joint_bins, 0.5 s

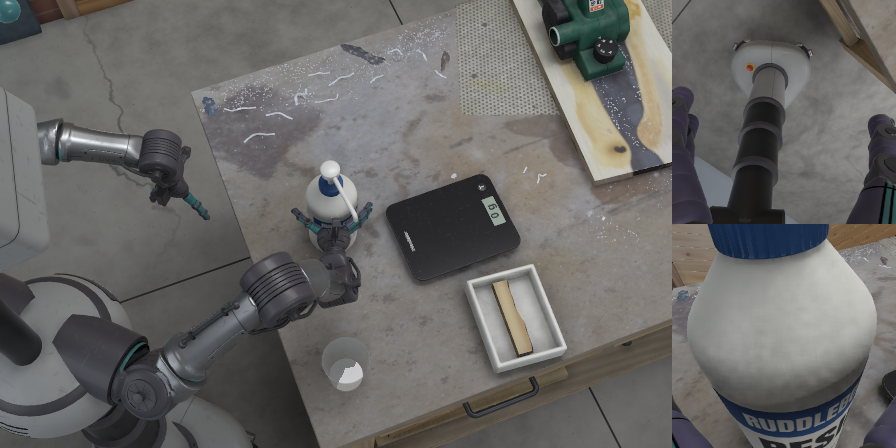R joints 131 30 -15 102 -67 62 108, 445 -275 145, 87 44 -21, 45 -89 0, 83, tips 0 -66 86, 8 65 87, -8 65 87. L joints 123 -1 69 78 128 79 -21, 323 -43 186, 0 0 -100, 0 -100 0, 83, tips 0 50 96, 8 -49 97, -8 -49 97. Torso joints 379. Camera -175 -587 1519, 39 19 -90, 41 -91 -2

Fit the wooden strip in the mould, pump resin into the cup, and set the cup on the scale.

125 126 132 124 130 126 129 255 128 128 128 128 127 128 128 129 127 128 128 128 128 128 128 128 255 128 128 128 128 128 128 128 128 128 128
